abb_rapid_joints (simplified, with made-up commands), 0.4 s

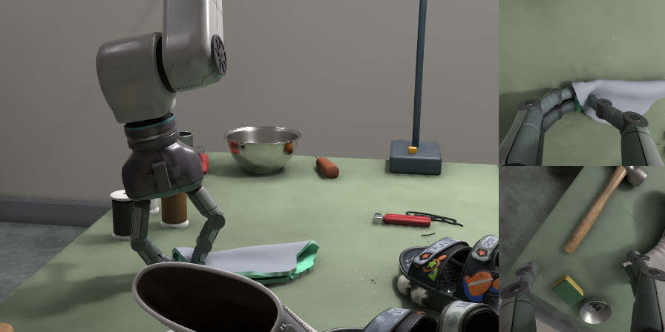R joints 84 2 -84 63 71 -86 -30, 677 35 144, 0 0 -100, 0 100 0, 126, tips 0 -75 146, 12 74 147, -12 74 147. L joints 12 101 -53 117 -128 40 109, 286 511 19, 9 19 -98, 44 87 21, 16, tips 0 16 143, 12 -17 145, -12 -17 145. Torso joints 172. Camera 1051 92 367, -80 54 -26, 56 83 0
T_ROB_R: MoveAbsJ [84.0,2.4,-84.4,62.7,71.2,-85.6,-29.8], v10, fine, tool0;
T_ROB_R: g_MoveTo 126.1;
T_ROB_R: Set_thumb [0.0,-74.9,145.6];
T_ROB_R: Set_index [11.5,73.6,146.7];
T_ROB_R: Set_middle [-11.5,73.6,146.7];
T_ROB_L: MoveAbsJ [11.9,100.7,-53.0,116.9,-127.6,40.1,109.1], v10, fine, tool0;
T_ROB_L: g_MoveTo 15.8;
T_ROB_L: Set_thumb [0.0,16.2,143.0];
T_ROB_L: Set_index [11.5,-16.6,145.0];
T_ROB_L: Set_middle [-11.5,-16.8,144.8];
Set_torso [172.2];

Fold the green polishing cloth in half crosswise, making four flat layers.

T_ROB_L: MoveAbsJ [12.1,100.0,-52.9,117.3,-130.9,41.6,111.6], v10, fine, tool0;
T_ROB_L: g_MoveTo 0.0;
T_ROB_L: Set_thumb [0.0,11.2,142.0];
T_ROB_L: Set_index [11.5,-12.7,144.3];
T_ROB_L: Set_middle [-11.5,-13.2,144.0];
